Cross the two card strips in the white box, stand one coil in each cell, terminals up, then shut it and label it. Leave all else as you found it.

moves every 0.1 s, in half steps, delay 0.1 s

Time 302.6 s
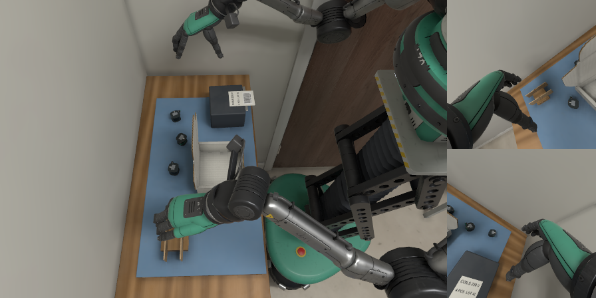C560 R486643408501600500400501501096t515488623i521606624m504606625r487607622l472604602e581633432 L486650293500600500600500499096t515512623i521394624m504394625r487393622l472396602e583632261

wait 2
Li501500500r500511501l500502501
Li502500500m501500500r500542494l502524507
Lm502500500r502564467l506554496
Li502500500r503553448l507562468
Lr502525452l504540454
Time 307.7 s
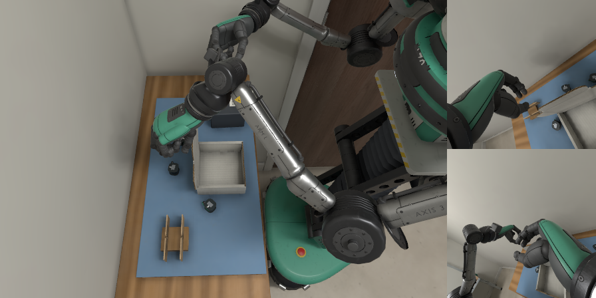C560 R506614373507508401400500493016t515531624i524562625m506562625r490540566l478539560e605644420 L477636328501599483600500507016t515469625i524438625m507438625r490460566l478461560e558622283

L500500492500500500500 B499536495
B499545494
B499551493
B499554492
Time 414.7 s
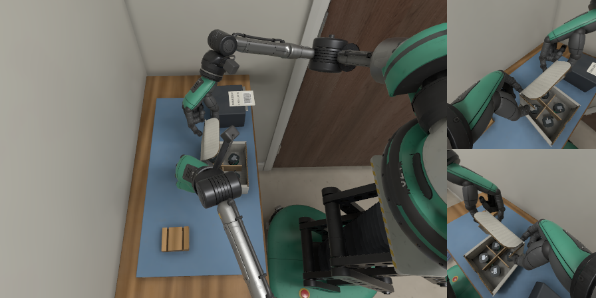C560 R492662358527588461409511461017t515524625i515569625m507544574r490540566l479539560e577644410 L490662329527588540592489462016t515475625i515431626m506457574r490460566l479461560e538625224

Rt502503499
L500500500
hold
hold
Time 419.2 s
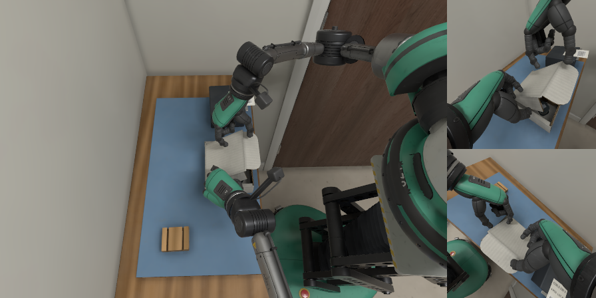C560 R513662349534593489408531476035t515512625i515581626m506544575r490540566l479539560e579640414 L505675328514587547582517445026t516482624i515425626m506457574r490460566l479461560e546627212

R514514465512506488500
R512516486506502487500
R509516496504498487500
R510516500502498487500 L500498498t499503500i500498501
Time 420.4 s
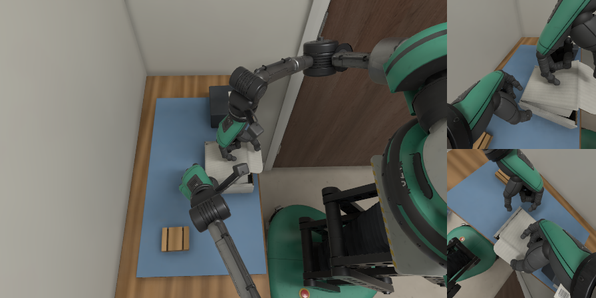C560 R518668343549587497414548481036t515512625i515582625m506544575r490540566l479539560e571643407 L492677327529592528568500427033t515487624i515420626m506457574r490460566l479461560e538619222

L485534507487520496500
Ri500498500 L499534504494510499500
L504522501
hold
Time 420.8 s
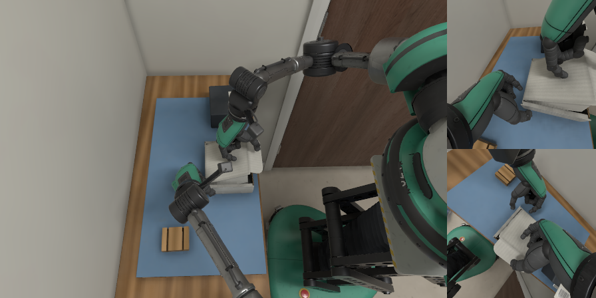C560 R518668343549587497414548481035t515512625i515581625m506544575r490540566l479539560e571643407 L489684328535592517559492420033t515487624i515420626m506457574r490460566l479461560e535623233

L500500500500500500500
hold
hold
R502500502501500504500t500502500i500498500 L508498500
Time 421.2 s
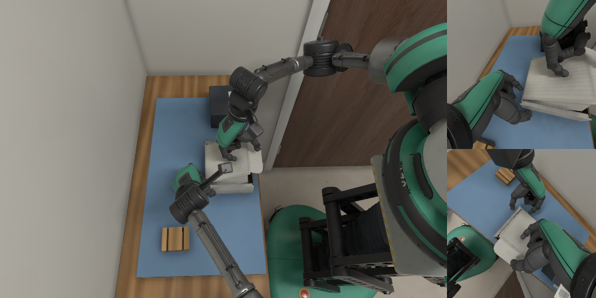C560 R518668343549587497414548481035t515512625i515581625m506544575r490540566l479539560e571643407 L489685328535592517559492420033t515487624i515420626m506457574r490460566l479461560e535623234

R504500501500500508500t500504500i500495500m500500499l500500499 L516498501498500502500
R504500501498500511500t500509499i500491499m500500497r500500497l500500498 L514498499e499488492
R504500499498500511500t500512498i501488498l501500497
R502502502498500513500t500498500i500503500m500500501r500500501l501500501
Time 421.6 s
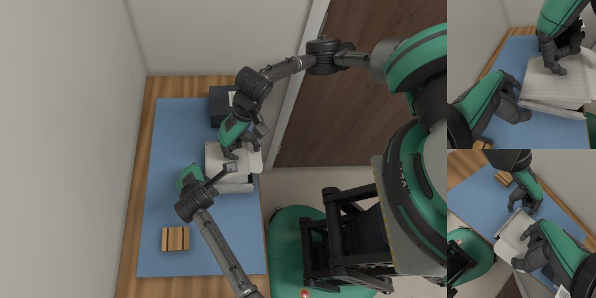C560 R518668343544590496412543481026t515518624i515574625m506544573r490540565l478539558e573643408 L491684328534593516559492420034t515487624i515419626m506457574r490460566l479461560e535622232

R502502502498500513500i500508501m500500502r500500502 Li500502500
R502500502498500511500i499510501l500500502
R502500500498500511500t500497500i500507501
R502502500498500511500i500502500 Li501502499
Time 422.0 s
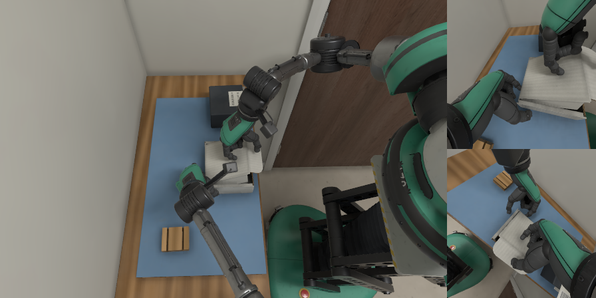C560 R518668344537593495408535480032t515515625i515580625m506544574r490540566l479539560e576643411 L491684328534593516559492420034t515487624i514419626m506457574r490460566l479461560e535622232

R504502499498500513500
R504502501498500513500i500499500
R504500501498500511500i500499500
R502500502498500511500i500498500
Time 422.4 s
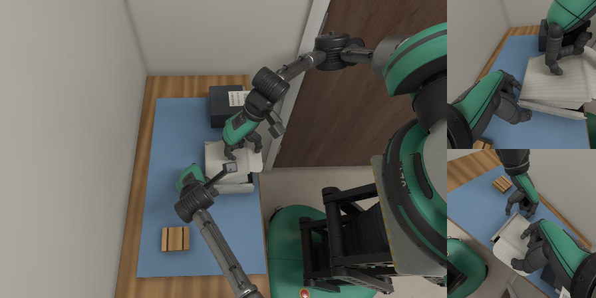C560 R518669344528596494406527480033t515514624i515581625m506544574r490540566l479539560e580643413 L491684328534593516559492420033t515487624i515420625m506457574r490460566l479461560e535622232

R502502502498500513500
R504502501498500513500
R504502501498500511500
R502502500498500511500 Li501501501
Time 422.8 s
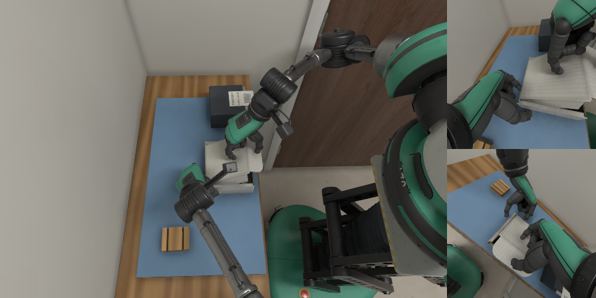C560 R518669344521597493404519480032t515514624i515580625m506544574r490540566l479539560e584642415 L491684328534593516559492420033t515487624i515420625m506457574r490460566l479461560e535622232

R502502502498500511500
R502500502498500513500
R502500502498500513500
R504502499498500513500
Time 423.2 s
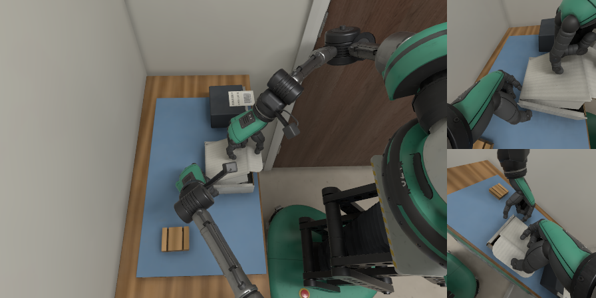C560 R518670344512599491403510479032t515514624i515579625m506544574r490540566l479539560e588641418 L491684328534593516559492420033t515487624i515420626m506457574r490460566l479461560e535622232

R504502499498500511500
R502502502498500511500 Li500501500
R502502502498500513500t500502500i500498500
R502504502500500512500t500504500i500496500
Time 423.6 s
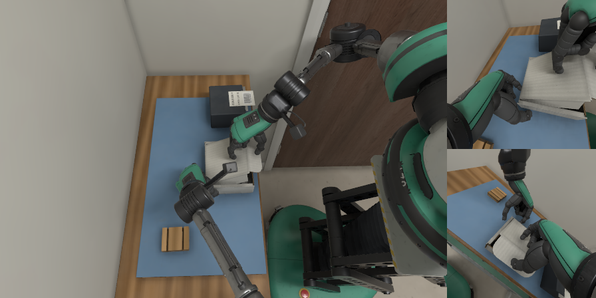C560 R518670344504599490402502479032t515514624i515579625m506544574r490540566l479539560e592640420 L491684328534593516559492420033t515487624i515420626m506457574r490460566l479461560e535622232

R504504501500500512500t500509499i500491499m500500497r500500498l500500498
R502504500500500512500t500501500i499500500m500500501r499500500l500501500
R502504500500500512500t499499500i500502500m500500501r500500501l500500501
R502506500502500512500i500504500r500500501l500500501
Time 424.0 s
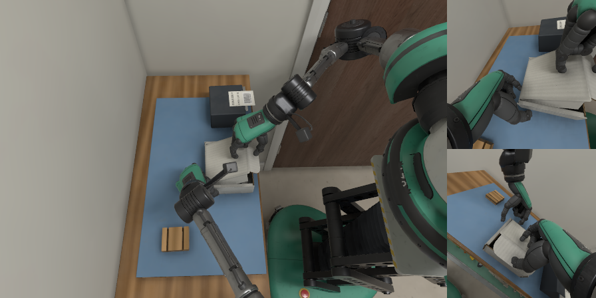C560 R519671344496599490402494479027t515517624i515575625m506544573r490540565l479539559e596639421 L491684328534593516559492420033t515487624i515420626m506457574r490460566l479461560e535622232

R502506500502500510500 Li500502499
R502506500500500512500t499499500
R502506500500498512500i500498500
R502506500500498512500t500505500i501496500m500500499 Li500501500
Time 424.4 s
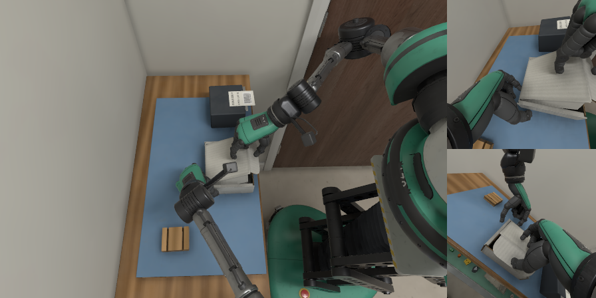C560 R519672344489599491403487479031t515515624i515578625m506544574r490540566l479539560e598638422 L491684328534593516559492420033t515487624i515420625m506457574r490460566l479461560e535622232

R502504500502500512500t500509499i501493499m500500497r500500498l500500498
R500504500502500512500r500500497l501500497
R500504500500498512500t500508499i500495499m500500497r500500497
R498504500500498512500t499500500i499504501m500500502r500500502l500500502
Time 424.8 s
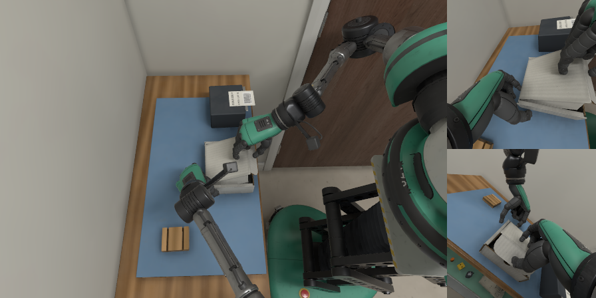C560 R519673344480598492405478478024t515519624i516571624m506544572r490540564l479539558e601638423 L492684328534593516559492420033t515487624i514420625m506457574r490460566l479461560e535622232

R500504500500500512500i499503501 Li501501500
R500504498500500512500t500505500i500497500m500500502r500500502l500500501
R500504498500498512500t500507499i501493499m500500498r500501498l500501498 Li501501501
R498504500500498510500t500508499m500500497r500500497l501500497e507492505
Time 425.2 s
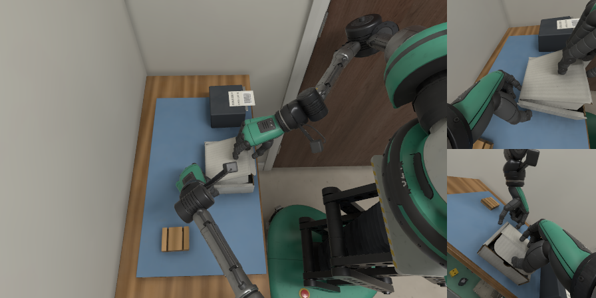C560 R519673344471595492407470477024t515519624i515572625m506544574r490540566l479539559e604637424 L491684328534593516559492420033t515487624i515420625m506457574r490460566l479461560e535622232

R498504500500498510500t500508499i500496499m500500497r500500497l501500497
R496502501498498511500i500497500m500500497r500500497l500500498 Li501502500
R496502501498498511500t500505500i500498500r500500498
R496504501498498509500t500501500i501500500m500500501r500500501l500500501
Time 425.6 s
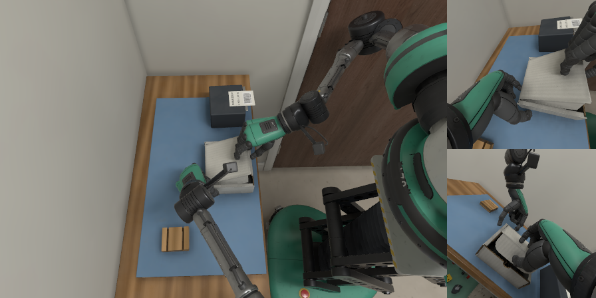C560 R518674344465593491410464476020t515521624i516568624m507544569r490540562l479539556e606636425 L491684328534593516559492420033t515487624i515420626m506457574r490460566l479461560e535622232

R498504500498498509500t500499500i500501500
R500508502498498509500
R500510502498500509500
R502512502498500509500
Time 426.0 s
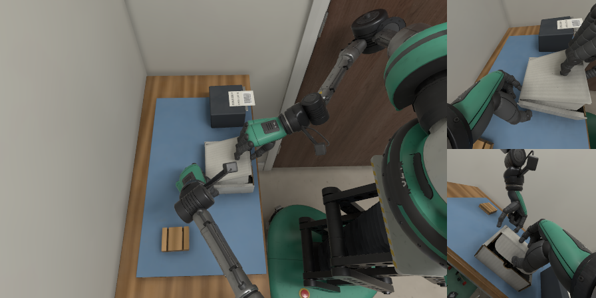C560 R518674344459591489413458475022t515519624i516568624m507544571r490540563l479539557e609635425 L491684328534593516559492420033t515487624i515420626m506457574r490460566l479461560e535622232

R502510502498500509500 Li500502499
R502512502498500509500t500502500
R504514501498500509500
R506518501t500503500
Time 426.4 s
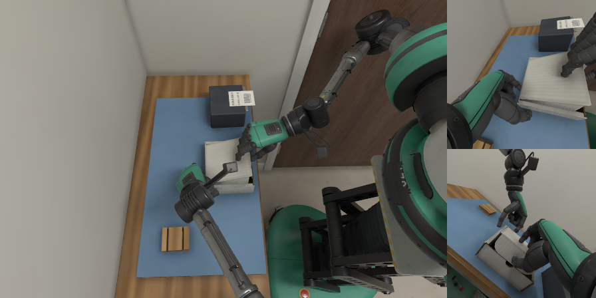C560 R519676344455588487415453476023t516518624i516568624m507544571r490540563l479539557e612636425 L491684328534593516559492420033t515487624i515420625m506457574r490460566l479461560e535622232

R506520501
R504516501 Li501501500
hold
R500512500t499501499i501494499
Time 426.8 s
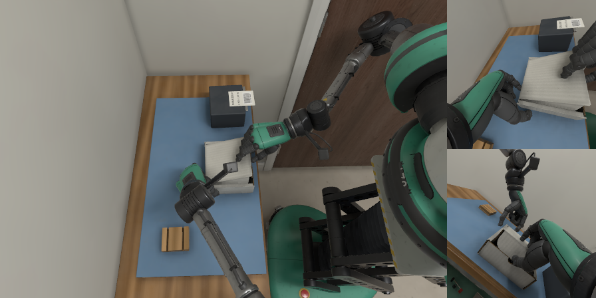C560 R520678344452587487417450476023t516521624i515573625m507544571r490540563l479539557e614636424 L492684328534593516559492420033t515487624i515420625m506457574r490460566l479461560e535622232

Ri501493499 Li501502501
Ri502492499
R496506501501502494500t500503500i501498500m500500503r500500503l500500502
R494502499502502489500t500507500i501494500m500500501r500500501l500500501
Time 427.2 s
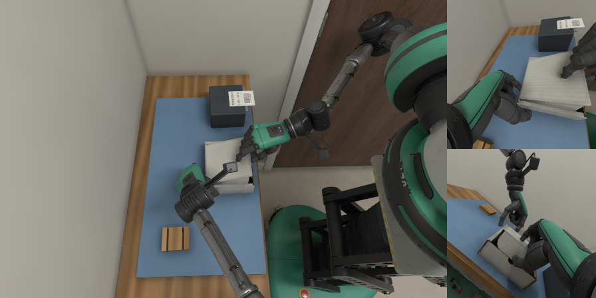C560 R520678344452586487417450477023t515521623i515573624m507544571r490540563l479539557e615636424 L491684328534593516559492420033t515487624i515420626m506457574r490460566l479461560e535622232

R492498500504502487500i500495500m500500499r500501499l500500499
R490496500504502489500m500500497r500500497
R490494500502502489500i500497500m500500497r500500497l501500498
R490492500502502489500i500499500m500500497r500500497l501501498
